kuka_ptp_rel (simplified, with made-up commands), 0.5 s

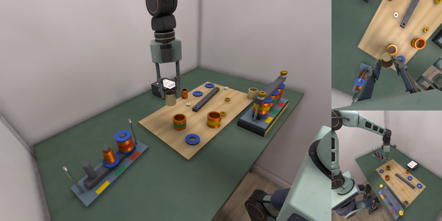R joints -7 25 -4 98 2 57 43, 525 30 993, 0 -1 -100, -65 -76 1, 41. Torso joints 349. Base. Camera 130 384 1276, 64 -52 -57, -68 -73 -9

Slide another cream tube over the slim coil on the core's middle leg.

PTP_REL {A1 -11.21, A2 3.68, A3 2.21, A4 -7.79, A5 -1.00, A6 4.05, A7 13.88}
GRIP(36.6)
